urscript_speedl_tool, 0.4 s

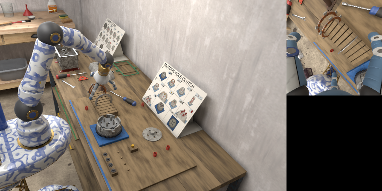R -208 747 1179, -23 89 38, 58 44 -69, 142, tips 0 -94 139, 82 47 139, -82 47 139. Base. Camera 919, 4 56 83, 100 -7 0

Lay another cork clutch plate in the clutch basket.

speedl(in_tool([0.065, -0.137, 0.062, 0.61, 0.11, 0.31]), a=5)
rq_move(0)
set_thumb([0.000, 0.000, 0.000])
set_index([0.000, 0.000, 0.000])
set_middle([0.000, 0.000, 0.000])
set_base([0.000, 0.000, 0.000])
